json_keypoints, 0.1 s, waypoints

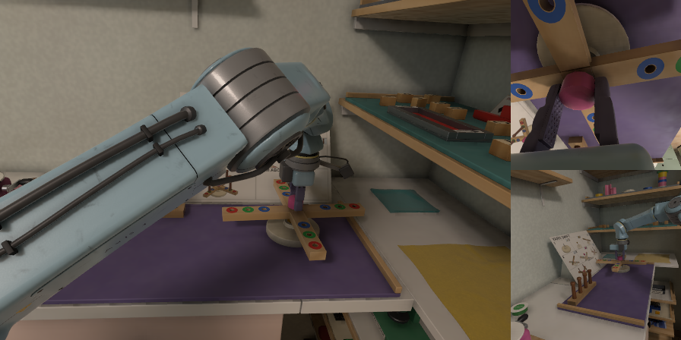R 538 -453 90, 1 -1 -100, -100 -7 -1, 33. Camera -78 -294 418, 92 -9 -38, -8 -100 5
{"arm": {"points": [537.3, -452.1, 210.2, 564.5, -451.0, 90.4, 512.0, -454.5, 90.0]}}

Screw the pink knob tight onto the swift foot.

{"arm": {"points": [540.1, -442.5, 210.7, 560.6, -455.6, 90.9, 520.6, -431.3, 90.5]}}
